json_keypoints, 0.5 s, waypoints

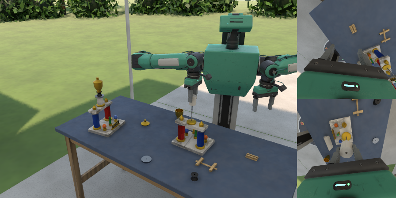R 504 -167 304, 1 0 -100, 94 -33 1, 39. L 462 184 272, 0 0 -100, 53 -85 0, 78. Base. Camera 1739 16 869, -86 -30 -42, -32 95 -3
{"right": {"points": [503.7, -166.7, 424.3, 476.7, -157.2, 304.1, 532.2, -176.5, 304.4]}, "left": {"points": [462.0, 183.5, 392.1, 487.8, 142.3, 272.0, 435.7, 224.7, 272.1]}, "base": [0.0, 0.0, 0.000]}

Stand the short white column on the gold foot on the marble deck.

{"right": {"points": [503.4, -166.8, 417.4, 494.7, -163.7, 297.4, 513.6, -170.3, 297.5]}, "left": {"points": [462.1, 183.4, 392.0, 487.9, 142.2, 271.9, 435.9, 224.7, 272.0]}, "base": [0.0, -0.2, 0.000]}
